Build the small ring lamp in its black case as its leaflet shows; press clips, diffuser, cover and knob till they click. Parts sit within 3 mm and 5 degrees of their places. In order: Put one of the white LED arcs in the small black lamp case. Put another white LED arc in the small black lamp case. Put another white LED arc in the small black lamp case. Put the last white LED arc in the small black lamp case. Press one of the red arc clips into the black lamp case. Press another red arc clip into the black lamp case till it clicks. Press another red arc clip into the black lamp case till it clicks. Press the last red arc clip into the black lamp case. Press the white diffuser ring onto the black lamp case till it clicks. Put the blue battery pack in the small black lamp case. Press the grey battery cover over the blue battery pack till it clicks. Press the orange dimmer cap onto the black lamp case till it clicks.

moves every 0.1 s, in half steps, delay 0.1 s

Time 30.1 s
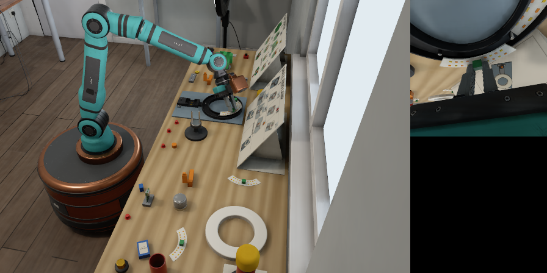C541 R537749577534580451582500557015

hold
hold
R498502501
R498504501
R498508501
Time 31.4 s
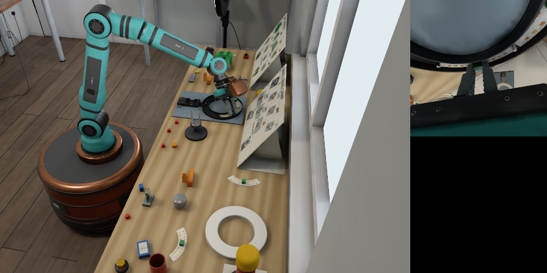C541 R537754577534580451582500557015

R498498501500500500514
R498498501500500500512
R498498501
hold
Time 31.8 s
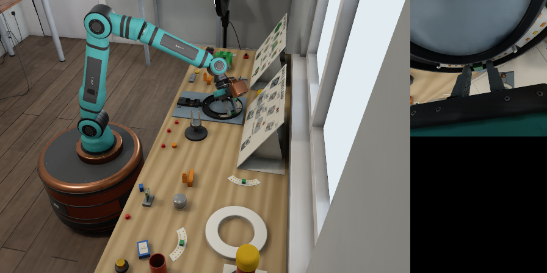C541 R537754577534580451582500557027

R498494501
R498476501
R496456495500498500500
R483432474500492500500
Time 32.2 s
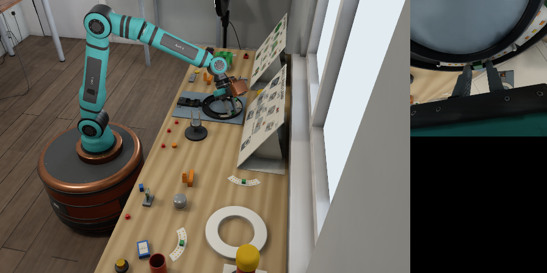C541 R537752577534580451582500557027

R470420447500484500500
R461420419499478498500
R461426399499474498500
R470444383499474498500
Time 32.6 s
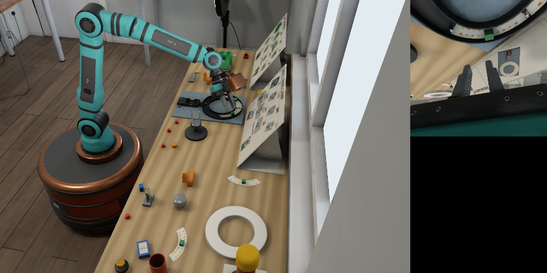C541 R532740568538581454577500564027

R481460372500474500500
R489474366500474500500
R495480364497474499500
R498486363497474499500
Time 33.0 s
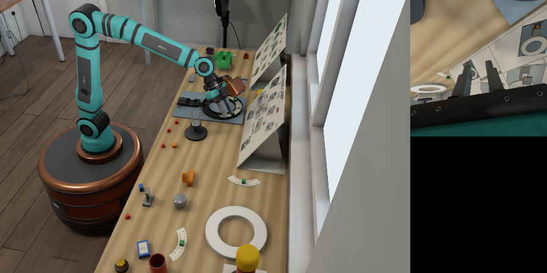C541 R530734544545581462564500576027

R500490362497476499500
R503494363499476498500
R504496365499476498500
R506496364499474498500
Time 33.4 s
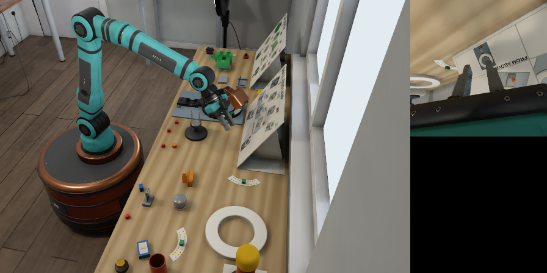C541 R530733523550580468554500584027

R507498363497474499500
R510504364498474501500
R515514367500474500500
R524528372500474500500
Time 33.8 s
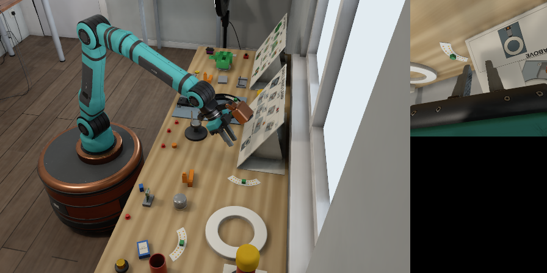C541 R532734497554581477539500592027

R536544380499474498500
R544558396499476498500
R547568412499478498500
R537564437499482498500
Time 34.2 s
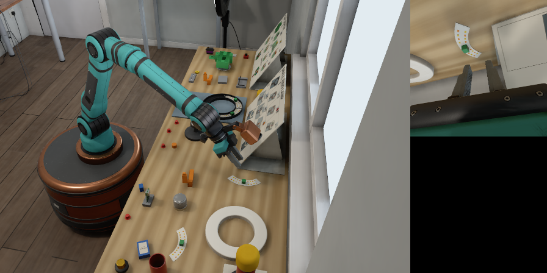C541 R540743479557581485525500597027

R525554460499486498500
R511532480
R504512494
hold
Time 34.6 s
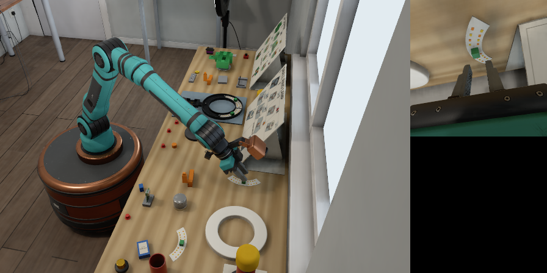C541 R543751473559580489519500598027

hold
R498506501
R498516501
R498522501
R498520501
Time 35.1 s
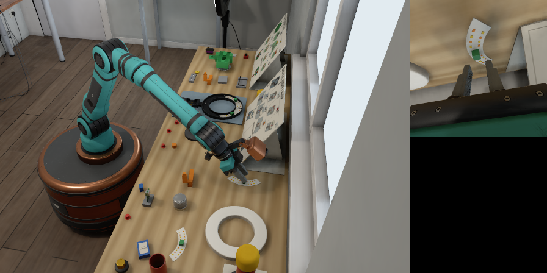C541 R543753473559580489519500598027

R499512503
hold
hold
hold
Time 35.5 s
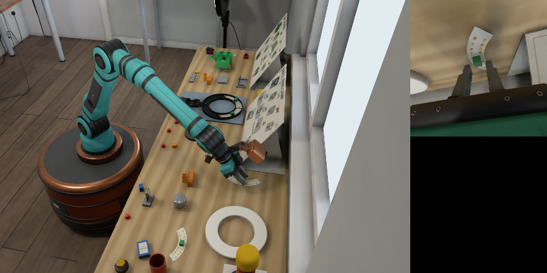C541 R543755473559580489519500598027

R496498501498500501473
hold
hold
hold
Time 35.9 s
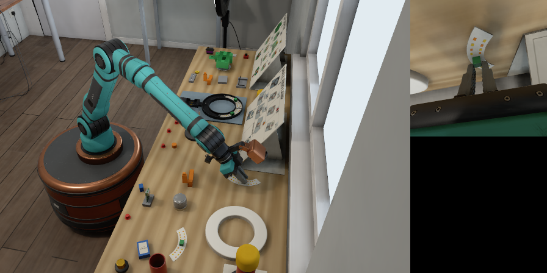C541 R543755473559580488519500598013

R498494501
R500482500
R498466501
R487452505500504500500
R474446510499508498500
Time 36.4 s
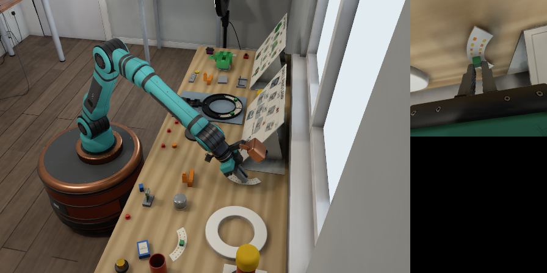C541 R543752473558580488520500598013

R467452515499510498500
R468464517499512498500
R477480513
hold
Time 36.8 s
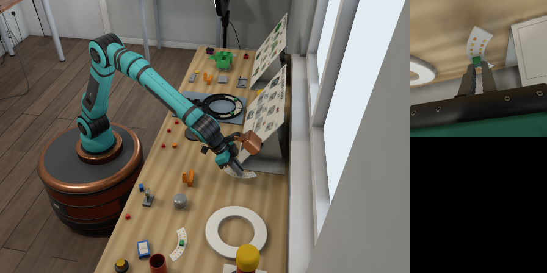C541 R538746475558580485525500597013

hold
hold
R484488513500506500500
R467478526500512500500
R449466549500520500500
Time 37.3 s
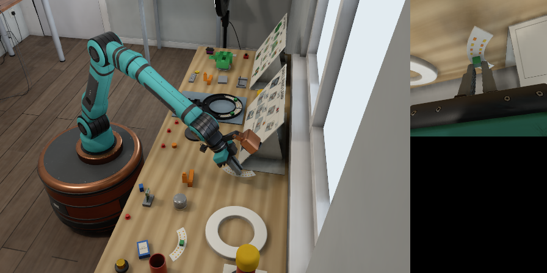C541 R537745476558580484527500596013

R435460569500528500500
R432460592501532502500
R436462608501532502500
R447466619501530502500
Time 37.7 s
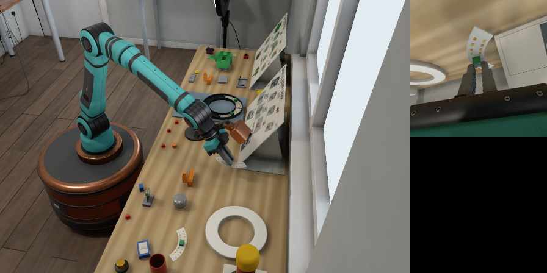C541 R528740486555580476540500592013

R455472624501528502500
R461478628501526502500
R467484632501524502500
R471488632501524502500
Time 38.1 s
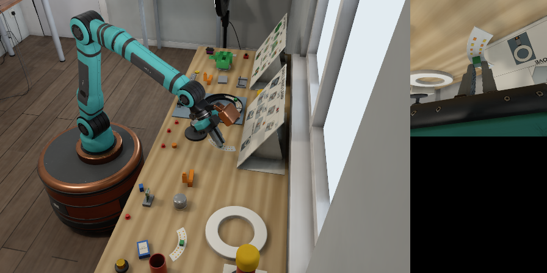C541 R520735506550580467555500583013

R476492633501522502500
R479494634503522501500
R479498636503520501500
R481504635502520499500
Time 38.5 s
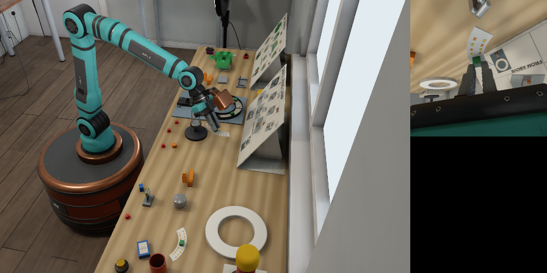C541 R516734528544581461566500575013

R481510635500518500500
R480514633500518500500
R480520633500516500500
R482524632500516500500
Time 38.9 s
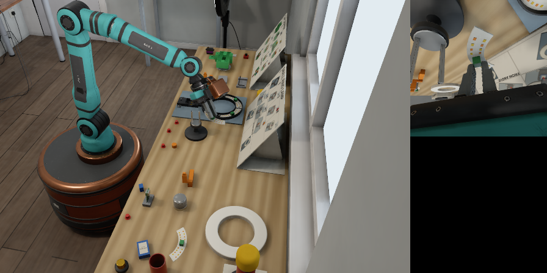C541 R512736554539581456575500566013

R483528630500516500500
R482536626500514500500
R483538613500514500500
R485542580
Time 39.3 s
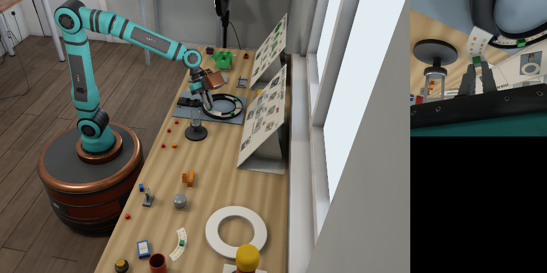C541 R509741575535580452581500559013

R491538542500506500500
R493528516
R497514503
hold
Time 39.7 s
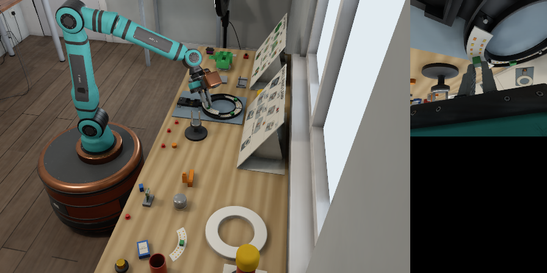C541 R508748583533580450583501556013

hold
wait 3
R498500501
R500504500499502498500
R500508500
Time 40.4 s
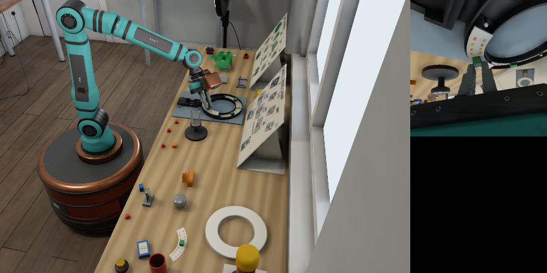C541 R508748583533580450583501556013

R498510501
R498512501
R498512501
R498510501
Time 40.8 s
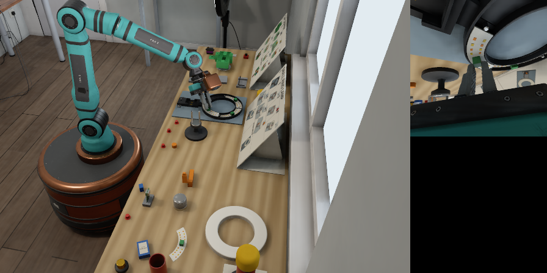C541 R508750583533580450583500556013

R497506499
R497504499
hold
R498500501
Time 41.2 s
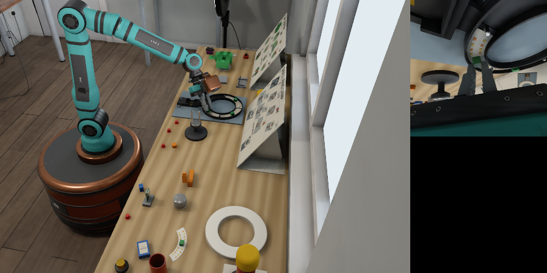C541 R508752583533580450583500556013

hold
hold
R498498501500500500515
hold
hold
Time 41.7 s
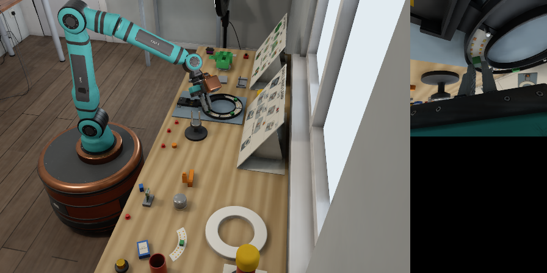C541 R508752582533580450583500555023

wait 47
R498488501
R498468501
R507442484500504500500
R520414458500508500500
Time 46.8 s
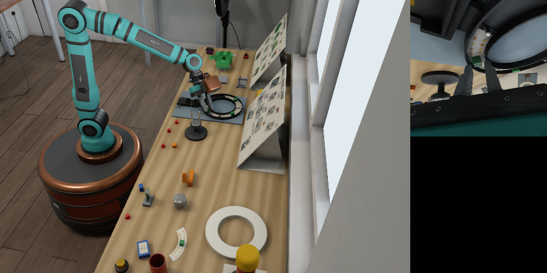C541 R508752582533580450583500556022

R527402427499512498500
R531430399500514500500
R522448379500516500500
R509460367500518500500
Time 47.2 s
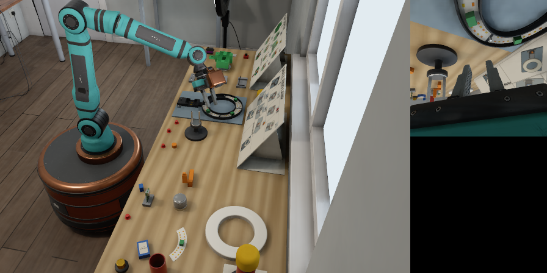C541 R512738570530580448587500550028

R498472361497518499500
R491482359497516499500
R486488359497516499500
R484492358498516501500
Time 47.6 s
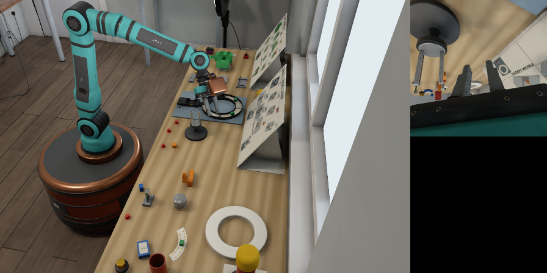C541 R513733547525580446591500541028

R482494359498518501500
R480496359498518501500
R478498360497516499500
R478498360497516499500
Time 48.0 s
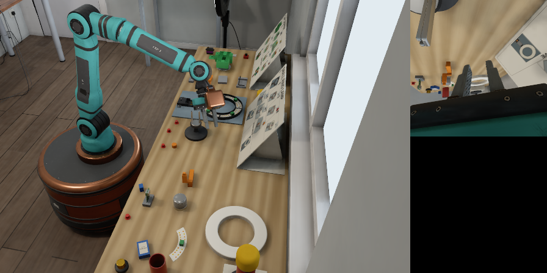C541 R510733520518580443595500531028

R477498358497516499500
R478498360498516501500
R478498360498518501500
R478496360498518501500
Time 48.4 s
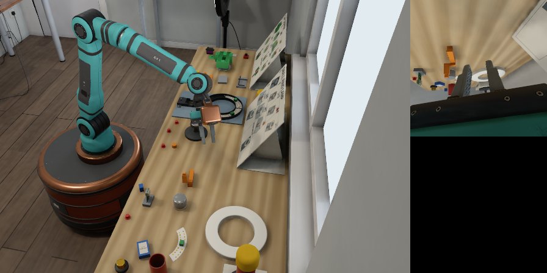C541 R507733499514580442597500523028

R480498359498516501500
R480498359497516499500
R478498360497516499500
R478498360497516499500
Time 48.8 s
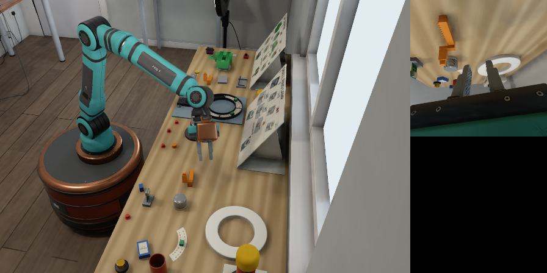C541 R504733475508580441599500514028

R478496360498516501500
R478496360498516501500
R478498360498518501500
R478498360498518501500
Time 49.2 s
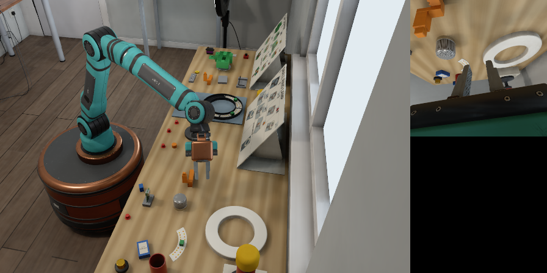C541 R501733448502580440600500503028

R477502363498516501500
R473508364497516499500
R462520369497516499500
R454534374497516499500
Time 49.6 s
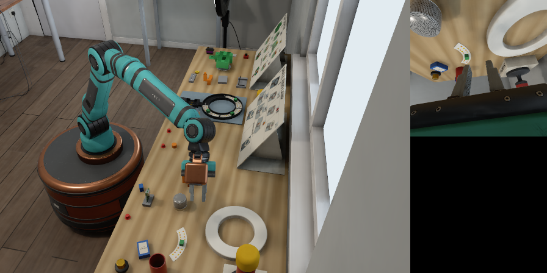C541 R497735425496580440600500493028

R446550388500516500500
R440564404500516500500
R445568427498514501500
R459560452498510501500
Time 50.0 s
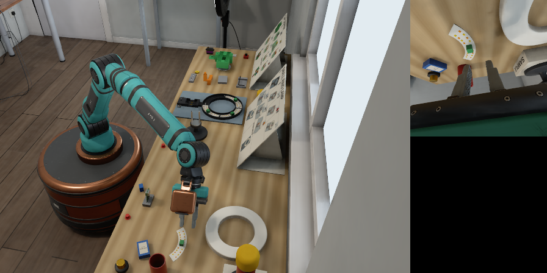C541 R488745407490580441599500484028

R474544474498506501500
hold
hold
R498498501
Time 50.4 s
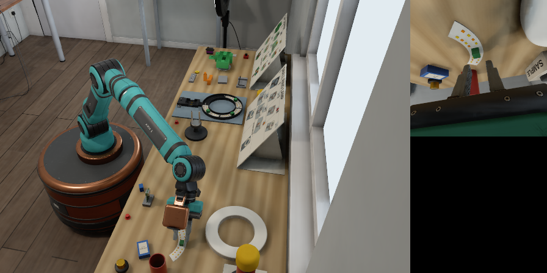C541 R485751404489580441598500482028

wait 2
R498506501
R498514501
R498522501
R499522503
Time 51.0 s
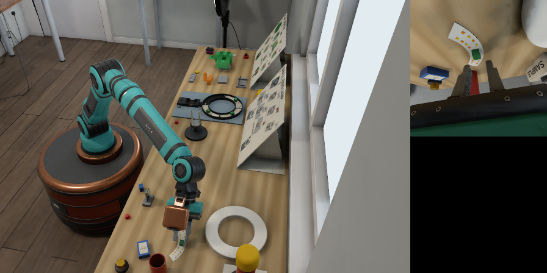C541 R485752404488580441598501482028

R497514503
hold
hold
hold
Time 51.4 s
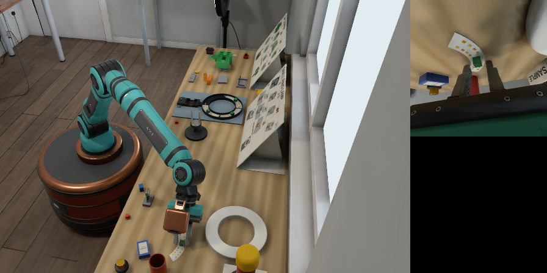C541 R485755404489580441598501482028

hold
R498496501499502498472
hold
hold
R498496501500500500500
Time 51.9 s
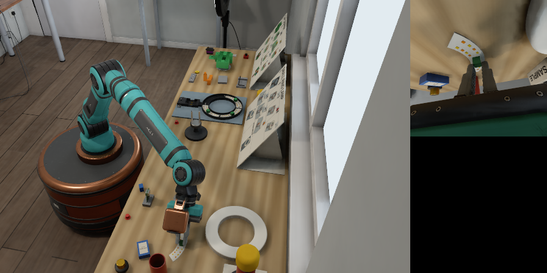C541 R485755404489580441598500481013

R499490503500498500500
R499476503
R499462509500494500500
R501448519500488500500
R502446525500484500500
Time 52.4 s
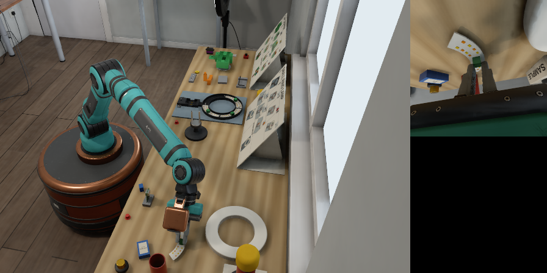C541 R485753404489580441598500482013

R502452527500486500500
R502466521499490498500
R501482513
hold
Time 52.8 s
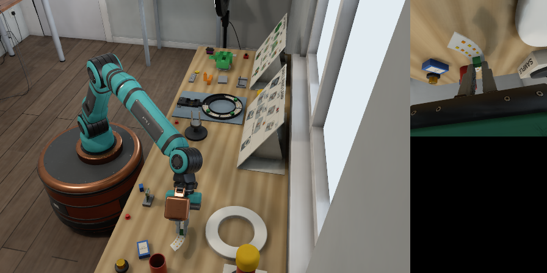C541 R485745408494580440600500490013

hold
hold
R499480513500494500500
R503462529500486500500
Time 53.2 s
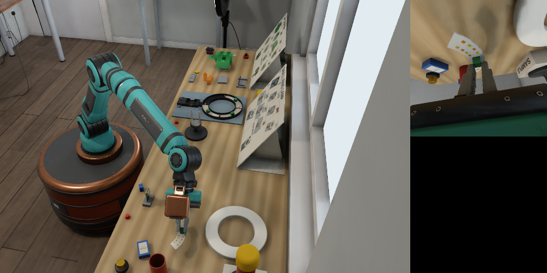C541 R486745409495580440600500491013

R506434553500478500500
R510414572500470500500
R513406590500464500500
R513408602500460500500
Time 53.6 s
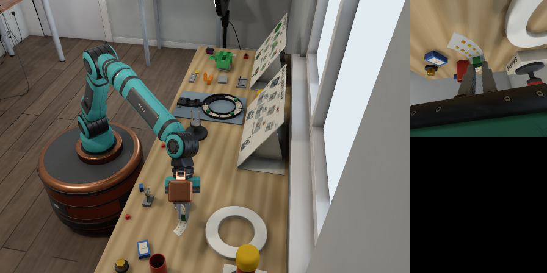C541 R487734417503580439600500504013

R517422616502460499500
R519436626502460499500
R520452634502460499500
R518462640502458499500
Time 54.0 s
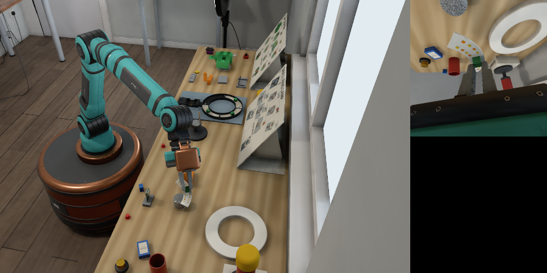C541 R490721439518580442595501530013

R518474641502458499500
R519480643502458499500
R519488643501458497500
R520492645502458499500
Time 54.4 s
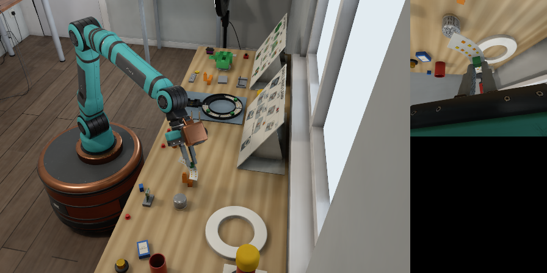C541 R494717463531580448585501552013

R520496645502458499500
R521498647502458499500
R521498647502458499500
R519496648502458499500
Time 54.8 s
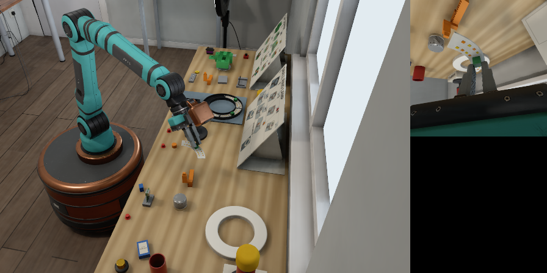C541 R497717487543580457570501571013

R519498648502458499500
R519498648502458499500
R519498648502458499500
R519498648502458499500
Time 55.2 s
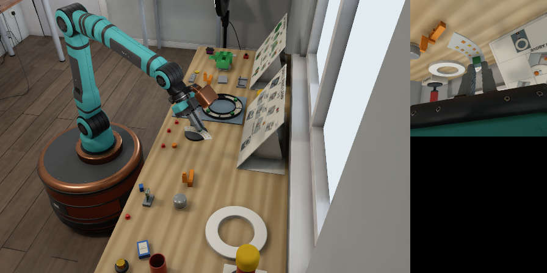C541 R500717509551580467553501585013

R521498647502458499500
R519498648502458499500
R519498648502458499500
R519498648502458499500
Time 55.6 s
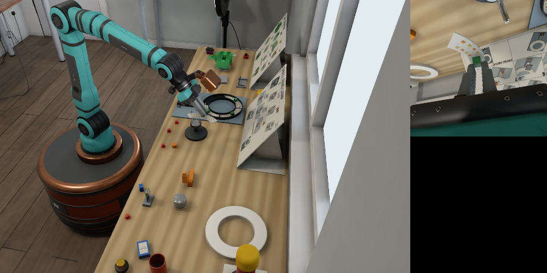C541 R504717533557580480532501595013

R519498650502458499500
R519498650502458499500
R519498650503458501500
R517500649503456501500
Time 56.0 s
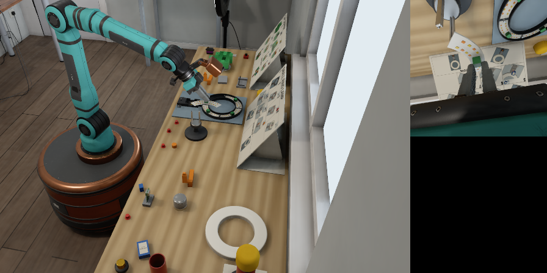C541 R507717561560580496505501600013

R517510649503456501500
R518520646502458499500
R518540640502458499500
R516558631502458499500
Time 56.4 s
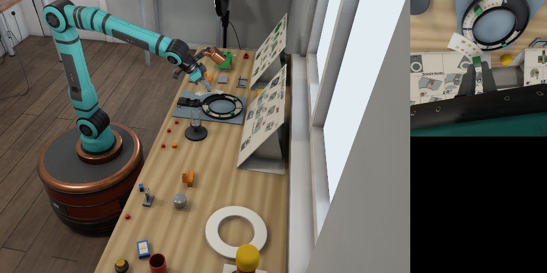C541 R510720585559580511481501598013

R513578622503458501500
R513590611503458501500
R510598600503460501500
R510596589502462499500
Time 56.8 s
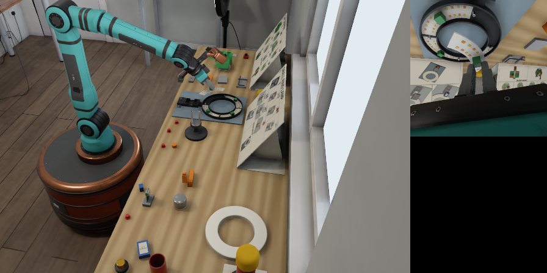C541 R512732602555580523461501592013

R505584567502468499500
R503566544502476499500
R501540523
hold
